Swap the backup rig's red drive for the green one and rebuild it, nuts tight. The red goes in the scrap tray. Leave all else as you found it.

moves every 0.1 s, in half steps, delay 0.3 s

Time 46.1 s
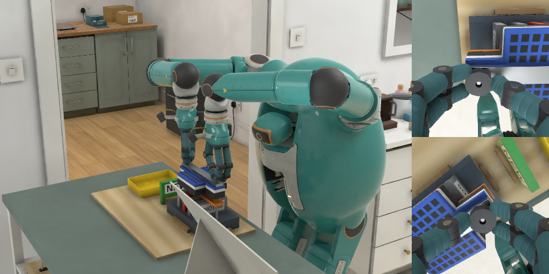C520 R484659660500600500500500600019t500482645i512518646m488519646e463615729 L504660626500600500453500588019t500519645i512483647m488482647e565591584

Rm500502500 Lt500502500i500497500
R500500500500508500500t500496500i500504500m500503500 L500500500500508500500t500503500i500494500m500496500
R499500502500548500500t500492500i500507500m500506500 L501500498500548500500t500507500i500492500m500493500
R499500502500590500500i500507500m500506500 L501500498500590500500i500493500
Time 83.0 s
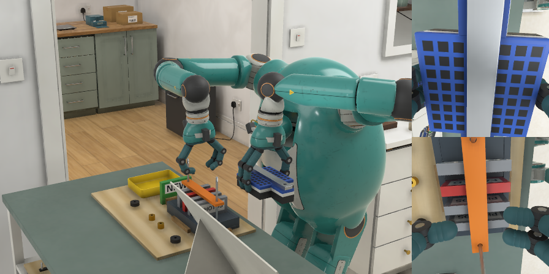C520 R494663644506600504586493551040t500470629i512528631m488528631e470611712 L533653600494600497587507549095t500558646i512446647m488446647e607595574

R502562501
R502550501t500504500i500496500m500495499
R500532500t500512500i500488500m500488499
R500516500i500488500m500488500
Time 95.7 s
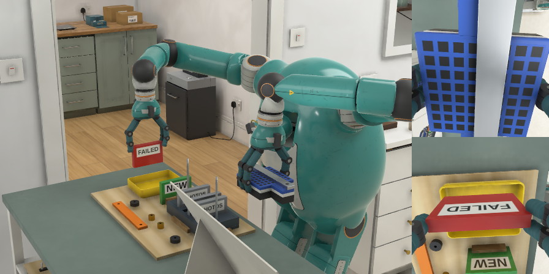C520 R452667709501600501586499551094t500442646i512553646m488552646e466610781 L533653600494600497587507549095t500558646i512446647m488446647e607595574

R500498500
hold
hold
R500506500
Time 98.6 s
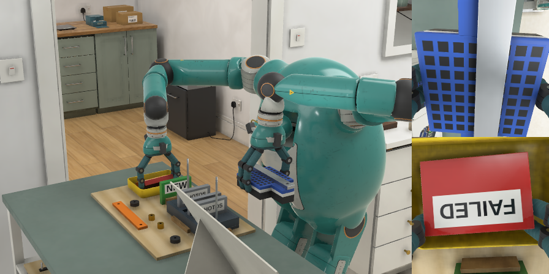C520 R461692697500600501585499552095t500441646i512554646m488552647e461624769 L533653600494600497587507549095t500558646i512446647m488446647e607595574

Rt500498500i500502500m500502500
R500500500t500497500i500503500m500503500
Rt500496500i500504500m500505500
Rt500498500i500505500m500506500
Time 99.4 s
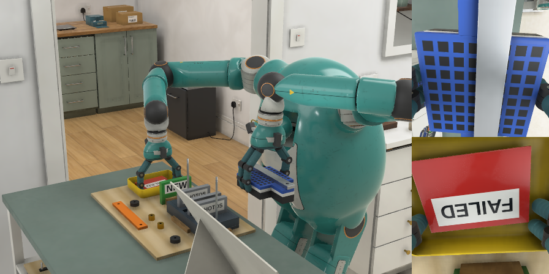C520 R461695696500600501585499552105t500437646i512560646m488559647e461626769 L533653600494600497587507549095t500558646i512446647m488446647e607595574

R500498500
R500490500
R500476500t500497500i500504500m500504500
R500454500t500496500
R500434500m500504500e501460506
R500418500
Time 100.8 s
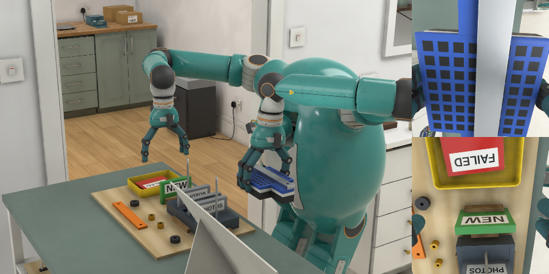C520 R467667688500600500585500552114t500434646i512564646m488565647e460612761 L533653600494600497587507549095t500558646i512446647m488446647e607595574

R504500498
hold
hold
R501510498
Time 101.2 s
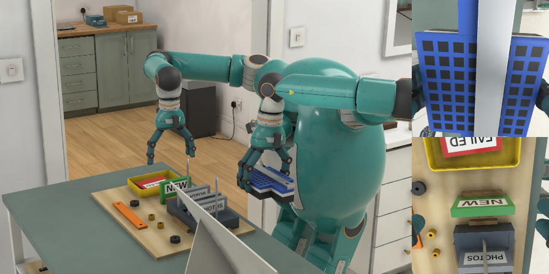C520 R472666681500600500586500551114t500434646i512564646m488565647e460613754 L533653600494600497587507549095t500558646i512446647m488446647e607595574

R503520495
R506538492e499512492
R507552487
R509558487
R509558487t500505500i500495500m500497500
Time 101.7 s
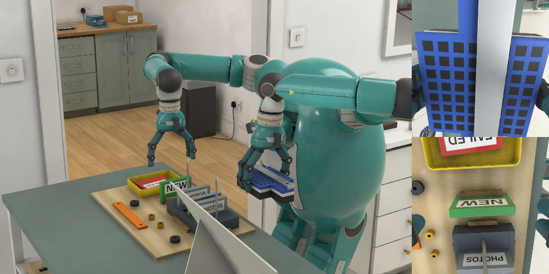C520 R472668681500600500586500551114t500434646i512564646m488565647e460614753 L533653600494600497587507549095t500558646i512446647m488446647e607595574

R507544490t500513500i500487500m500489500
R505526493i500487500m500489500
R502510497t500508500i500494500m500489500
Rt500497500m500501500
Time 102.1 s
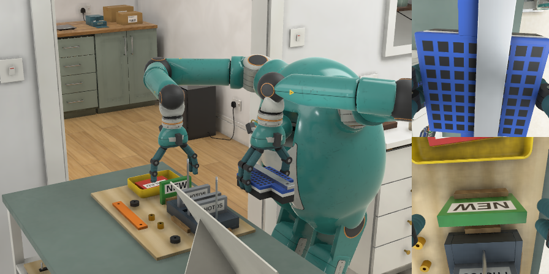C520 R474680678500600501586500551112t500435646i512563646m488565647e459620750 L533653600494600497587507549095t500558646i512446647m488446647e607595574

Rt500499501i500497501m500498501
Rt500504502i500494501m500495501
Rt500510501i500489501m500489501
R500500500t500510500i500490500m500490500
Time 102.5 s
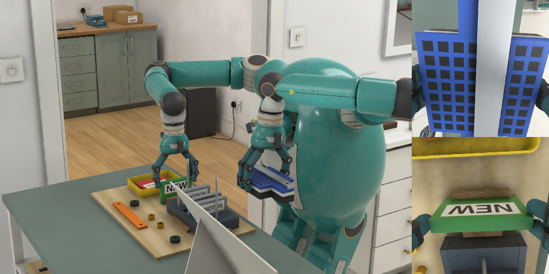C520 R475684677500600500586500551096t500443645i512554646m488557647e459622749 L533653600493600497587507549095t500558646i512446647m488446647e607595574

Rt500510500m500490500
R500490500t500511500i500496500m500488500
R500478500
R500458500i500498500
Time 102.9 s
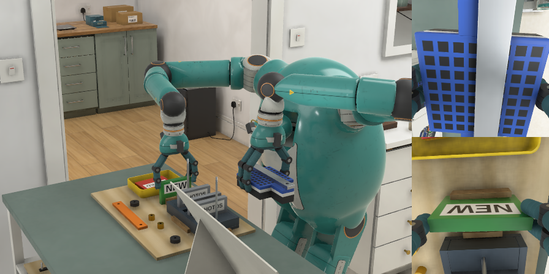C520 R474684677500600500586500551091t500443646i512547647m488555647e459622749 L533653600494600497587507549095t500558646i512446647m488446647e607595574

R500442500
R500426500
R500418500
R500408500e504448498
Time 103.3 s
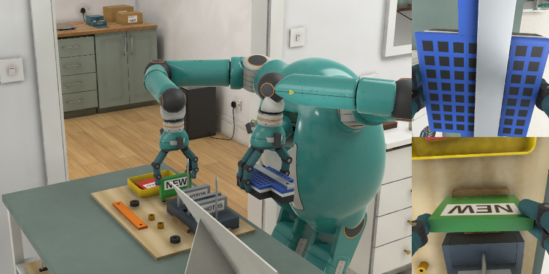C520 R474681677500600500586500552090t500444646i512546647m488556647e459620749 L533653600494600497587507549095t500558646i512446647m488446647e607595574

R501402498e507444493
R507400487e510448480
R517406473e511452464
R532434449e513464438
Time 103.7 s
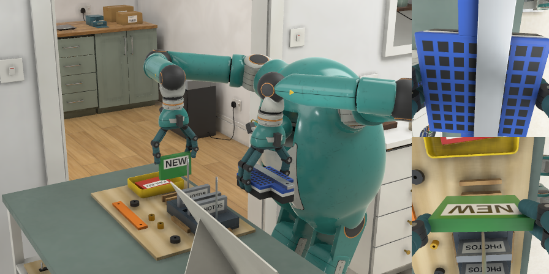C520 R474662677500600500586500551089t500445646i512546647m488556647e460610749 L533653600494600497587507549095t500558646i512446647m488446647e607595574

R542458427e518474417
R550480416e523484409
R553498412500500500500e528492409
R547524420t500509501m500486501e526506418
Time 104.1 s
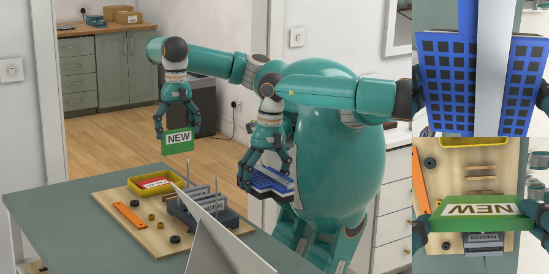C520 R478643671500600500586500551089t500445646i512546647m488556647e462600741 L533653600494600497587507549095t500558646i512446647m488446647e607595574

R540548433e520522434
R525566459e508534461
R510572483e498538486
R502558497e493530500
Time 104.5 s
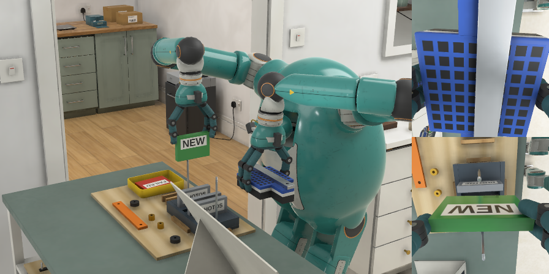C520 R488641655500600501586500551089t500445646i512546647m488556647e468599722 L533653600494600497587507549095t500558646i512446647m488446647e607595574

R502534501e496518502
R502516501
R500502500
hold
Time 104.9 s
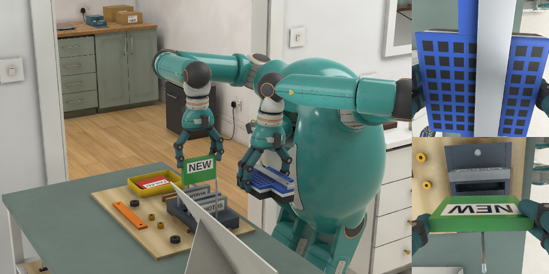C520 R492657647500600501586500551089t500444646i512545647m488556647e469606716 L533653600494600497587507549095t500558646i512446647m488446647e607595574

hold
hold
hold
R500506500
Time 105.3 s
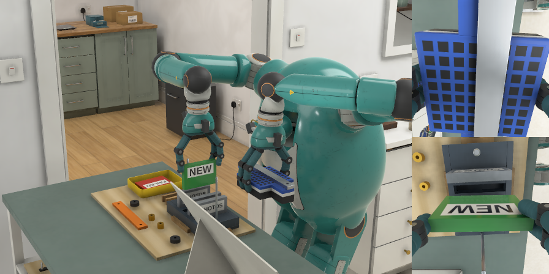C520 R492659647500600500586500551089t500444646i512545647m488556647e469607716 L533653600494600497587507549095t500558646i512446647m488446647e607595574

R500516500500498500500
R500530500500496500500
R498542499500494500500
R498548499
R500546500
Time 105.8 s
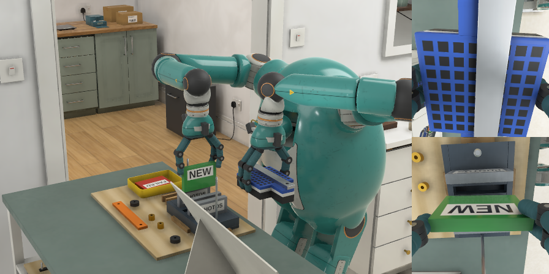C520 R492661647500600500585500552089t500444646i512545647m488556647e468608716 L533653600494600497587507549095t500558646i512446647m488446647e607595574

R502534501
R502520501
R500508500
hold
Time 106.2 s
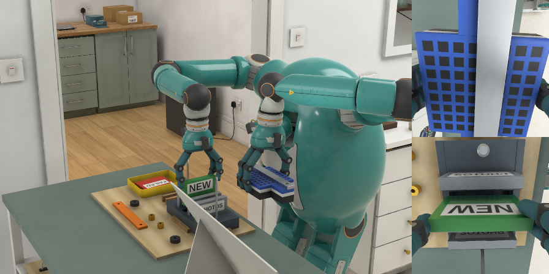C520 R492672647500600501584499554089t500444646i512545647m488556647e468614716 L533653600494600497587507549095t500558646i512446647m488446647e607595574

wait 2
R499500502
R499504502
R499508502
R500510500
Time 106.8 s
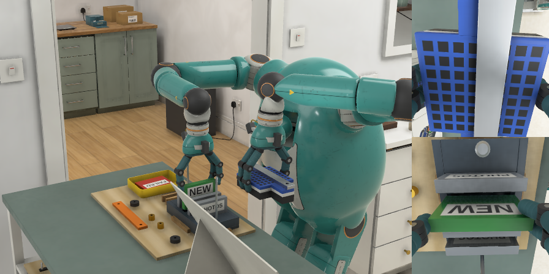C520 R492674647500600500584500554089t500444646i512545647m488556647e468616716 L533653600494600497587507549095t500558646i512446647m488446647e607595574

R501510498
R500510500
R500510500
R500510500
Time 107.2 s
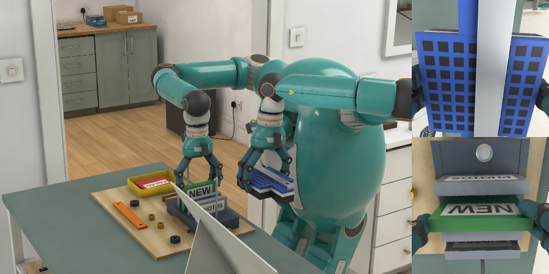C520 R492675647500600501584500554089t500444646i512545647m488556647e467617717 L533653600494600497587507549095t500558646i512446647m488446647e607595574

R500510500
R500510500
R502510501
R502512501
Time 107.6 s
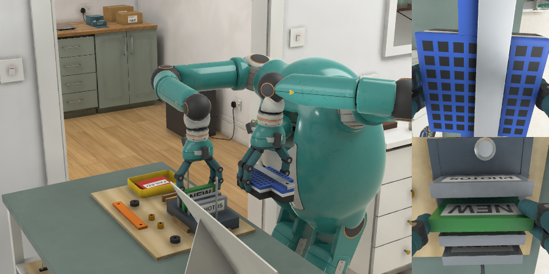C520 R492677647500600500584500554089t500444646i512545647m488556647e467618716 L533653600494600497587507549095t500558646i512446647m488446647e607595574

R500510500
R500508500
R500506500
R500498500
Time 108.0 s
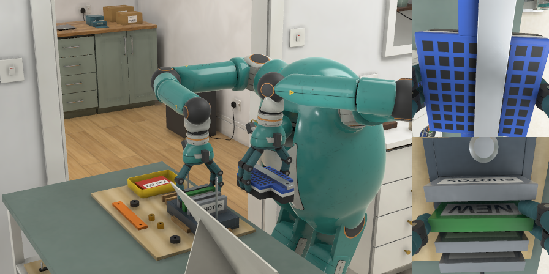C520 R492680647500600501584500554089t500444646i512545647m488556647e467620716 L533653600494600497587507549095t500558646i512446647m488446647e607595574

hold
hold
hold
hold
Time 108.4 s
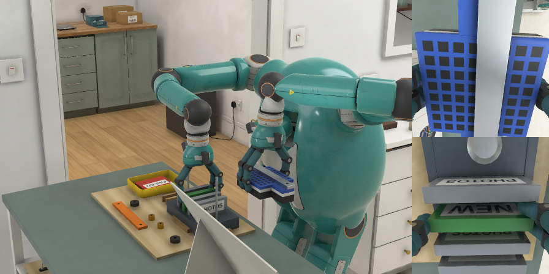C520 R492681647500600500584500554089t500444646i512545647m488556647e468620716 L533653600494600497587507549095t500558646i512446647m488446647e607595574

hold
R500500500m500487501
Rt500504501i500499500m500494501
R499500502t500499500i500501500m500501500
Rt500498500i500502500m500502500
Rt500497500i500503500m500503500
Rt500496500i500505500m500503500
Rt500493500i500517500m500508500
